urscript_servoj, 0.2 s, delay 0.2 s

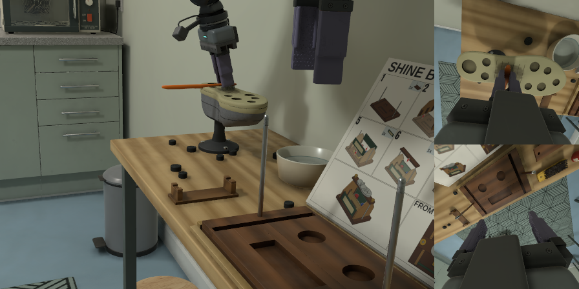R joints -20 6 -15 122 3 -101 13, 299 -180 292, 0 0 -100, 0 -100 0, 94. L joints -34 18 18 104 -38 -53 51, 263 418 174, 25 7 -97, 32 -95 1, 12. Torso joints 744. Base. Camera 137 -757 367, 9 96 -28, 100 -8 4
servoj([-0.3528, 0.1075, -0.2568, 2.1377, 0.0498, -1.7699, 0.2292]) # right
rq_move(0) # right
servoj([-0.5859, 0.3199, 0.3196, 1.8171, -0.6596, -0.9218, 0.8820]) # left
rq_move(223) # left
set_torso([0.744])
set_base([0.000, 0.000, 0.0000])

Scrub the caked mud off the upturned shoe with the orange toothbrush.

servoj([-0.3532, 0.1080, -0.2576, 2.1366, 0.0498, -1.7684, 0.2300]) # right
servoj([-0.5969, 0.3502, 0.3427, 1.7847, -0.6664, -0.8847, 0.8829]) # left
rq_move(254) # left
set_base([0.000, 0.000, 0.0002])
